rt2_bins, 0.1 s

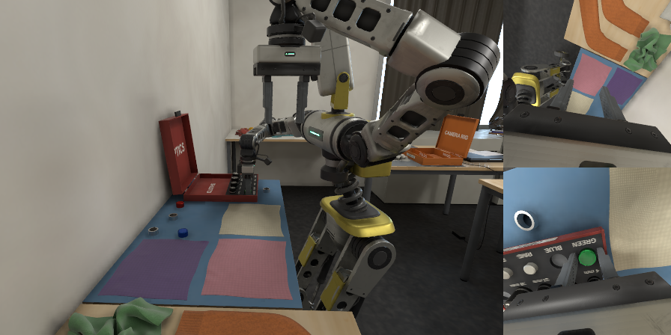R 292 -251 43, 0 0 -100, 20 98 0, 37. L 314 337 412, 0 0 -100, 100 -2 0, 50. Base. Camera 461 841 466, -16 -95 -28, -99 17 0

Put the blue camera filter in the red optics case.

0 128 128 132 128 128 128 170 128 128 128 128 128 128 140 128 128 128
